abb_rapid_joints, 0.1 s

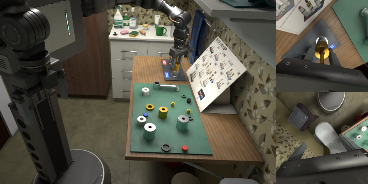R joints 142 38 -124 143 -59 25 -170, 351 -259 1210, 0 0 -100, 0 100 0, 110. L joints 95 66 -123 74 -64 10 -108, 467 619 966, 0 0 -100, -46 -89 0, 42. Torso joints 861. Base. Camera 740 -531 1561, -34 74 -58, 90 44 4
T_ROB_R: MoveAbsJ [142.3,38.4,-124.3,143.5,-59.5,24.8,-170.4], vmax, fine, tool0;
T_ROB_R: g_MoveTo 110.0;
T_ROB_L: MoveAbsJ [95.4,65.6,-122.7,73.7,-63.8,9.7,-107.8], vmax, fine, tool0;
T_ROB_L: g_MoveTo 41.9;
Set_torso [861.5];
Set_base [0.0,0.0,0.0];

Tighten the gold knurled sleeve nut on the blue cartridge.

T_ROB_R: MoveAbsJ [142.3,38.4,-124.2,143.6,-59.4,24.8,-170.3], vmax, fine, tool0;
T_ROB_L: MoveAbsJ [95.5,65.8,-122.9,73.9,-63.7,9.6,-109.4], vmax, fine, tool0;
T_ROB_L: g_MoveTo 32.1;
